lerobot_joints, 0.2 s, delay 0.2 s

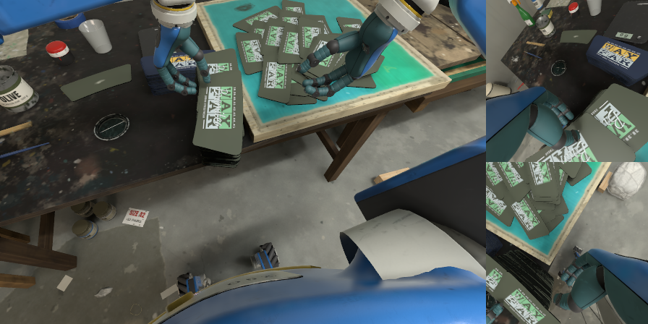R joints 10 74 16 127 109 -97 148, 412 -255 236, 20 88 -42, -9 -41 -91, 27, tips 15 26 125, 21 68 125, 4 68 125. L joints 96 30 -73 88 95 -100 153, 521 -65 190, -12 -45 -88, -22 -85 47, 22, tips 15 -28 124, 21 -65 126, 4 -65 125. Torso joints 487. Base. Head -19 59. Camera 117 -24 521, 48 -17 -86, -33 -94 0
{"right_j1.pos": 10.5, "right_j2.pos": 74.0, "right_j3.pos": 15.7, "right_j4.pos": 126.7, "right_j5.pos": 109.1, "right_j6.pos": -96.6, "right_j7.pos": 148.0, "right_grip.pos": 28, "right_thumb_x.pos": 14.8, "right_thumb_y.pos": 25.7, "right_thumb_z.pos": 124.6, "right_index_x.pos": 21.0, "right_index_y.pos": 67.6, "right_index_z.pos": 125.5, "right_middle_x.pos": 4.2, "right_middle_y.pos": 68.0, "right_middle_z.pos": 125.1, "left_j1.pos": 95.6, "left_j2.pos": 29.8, "left_j3.pos": -72.7, "left_j4.pos": 88.0, "left_j5.pos": 94.6, "left_j6.pos": -99.8, "left_j7.pos": 152.7, "left_grip.pos": 23, "left_thumb_x.pos": 15.0, "left_thumb_y.pos": -28.3, "left_thumb_z.pos": 124.3, "left_index_x.pos": 21.1, "left_index_y.pos": -65.5, "left_index_z.pos": 125.7, "left_middle_x.pos": 4.1, "left_middle_y.pos": -65.5, "left_middle_z.pos": 125.3, "t1.pos": 486.6, "forward.pos": 0.0, "left.pos": 0.0, "turn_left.pos": 0.0, "pan.pos": -19.2, "tilt.pos": 59.1}

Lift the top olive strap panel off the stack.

{"right_j1.pos": 10.5, "right_j2.pos": 74.0, "right_j3.pos": 15.7, "right_j4.pos": 126.7, "right_j5.pos": 109.1, "right_j6.pos": -96.6, "right_j7.pos": 148.0, "right_grip.pos": 28, "right_thumb_x.pos": 14.7, "right_thumb_y.pos": 26.0, "right_thumb_z.pos": 124.7, "right_index_x.pos": 21.0, "right_index_y.pos": 67.7, "right_index_z.pos": 125.4, "right_middle_x.pos": 4.2, "right_middle_y.pos": 68.3, "right_middle_z.pos": 125.7, "left_j1.pos": 96.1, "left_j2.pos": 27.7, "left_j3.pos": -72.5, "left_j4.pos": 87.7, "left_j5.pos": 94.8, "left_j6.pos": -99.9, "left_j7.pos": 154.5, "left_grip.pos": 23, "left_thumb_x.pos": 15.1, "left_thumb_y.pos": -28.5, "left_thumb_z.pos": 124.3, "left_index_x.pos": 21.2, "left_index_y.pos": -66.0, "left_index_z.pos": 125.3, "left_middle_x.pos": 4.1, "left_middle_y.pos": -65.7, "left_middle_z.pos": 125.4, "t1.pos": 486.6, "forward.pos": 0.0, "left.pos": 0.0, "turn_left.pos": 0.0, "pan.pos": -19.2, "tilt.pos": 59.1}
